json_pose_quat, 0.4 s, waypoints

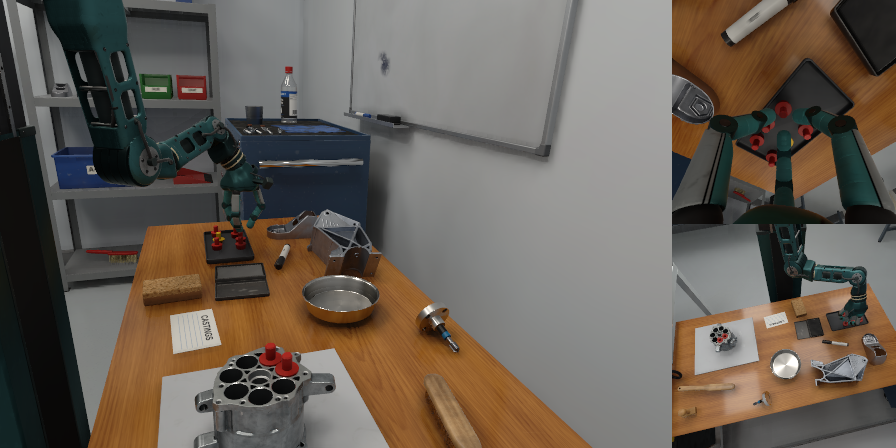R 286 308 73, 0 -1 -100, -95 -31 0, 24, tips 0 -21 152, 18 10 152, -17 10 152. Base. Camera 332 -762 427, 18 93 -31, 98 -17 3
{"arm": {"position": [0.286, 0.308, 0.073], "rotation": [0.004, 0.808, -0.589, 0.002], "gripper": 0.024, "thumb": [0.000, -0.021, 0.152], "index": [0.018, 0.010, 0.152], "middle": [-0.017, 0.010, 0.152]}, "base": [0.000, 0.000, 0.000]}

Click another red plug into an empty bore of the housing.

{"arm": {"position": [0.287, 0.307, 0.067], "rotation": [0.002, 0.808, -0.589, 0.000], "thumb": [0.000, -0.020, 0.152], "index": [0.017, 0.010, 0.152]}}
